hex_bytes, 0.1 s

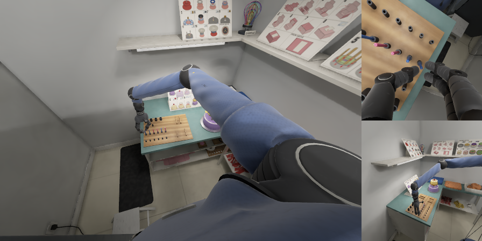R -323 833 667, -3 99 -14, -79 -11 -60, 11, tips 0 -17 176, 15 16 178, -15 16 178. Base. Camera 909, 0 73 68, 100 0 0

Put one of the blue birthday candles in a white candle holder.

7FC7FF825800800800F948008218048007F17FD8007E5800800800800
